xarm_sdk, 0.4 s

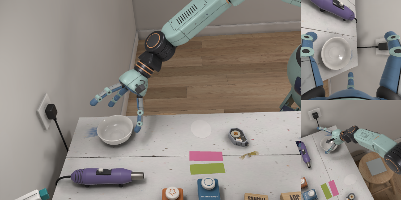R 715 -325 875, 79 -7 -61, 22 -89 39, 142, tips 0 -91 141, 79 45 141, -79 45 141. Camera 1051 315 1512, -46 -61 -65, -74 66 -9
arm.set_servo_cartesian([715.5, -324.6, 874.9, 147.3, -43.2, 37.8])
arm.set_gripper_position(850)
arm.move_thumb(0.0, -90.7, 140.9)
arm.move_index(79.0, 44.9, 141.3)
arm.move_middle(-79.2, 45.3, 141.2)

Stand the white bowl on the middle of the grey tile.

arm.set_servo_cartesian([720.4, -326.2, 867.6, 147.2, -43.2, 37.8])
arm.move_thumb(0.0, -91.1, 140.7)
arm.move_index(79.2, 44.6, 141.1)
arm.move_middle(-79.4, 45.2, 141.3)
